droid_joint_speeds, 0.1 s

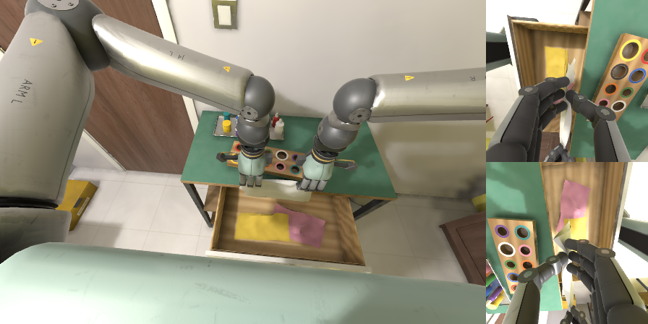R joints 108 39 -113 127 -73 4 -5, 411 -167 973, -1 0 -100, -100 -1 1, 0, tips 0 -8 144, 23 5 145, 0 9 147, -23 5 145. L joints 105 12 -108 114 -70 7 11, 412 8 971, 0 -1 -100, 100 -1 0, 0, tips 0 7 144, 23 -5 145, 0 -11 147, -23 -5 145. Torso joints 776. Base. Head 5 56. Camera 126 10 1491, 55 5 -83, 9 -100 0

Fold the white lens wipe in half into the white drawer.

[0.00, -0.03, 0.01, 0.00, -0.01, 0.00, 0.03, 1.00, 0.000, 0.000, 0.000, 0.000, 0.000, 0.000, 0.000, 0.000, 0.000, 0.000, 0.000, 0.000, 0.00, 0.03, 0.00, 0.02, 0.00, -0.01, 0.00, 1.00, 0.000, 0.000, 0.000, 0.000, 0.000, 0.000, 0.000, 0.000, 0.000, 0.000, 0.000, 0.000, 0.000, 0.001, -0.005, 0.00, 0.00, 0.00]
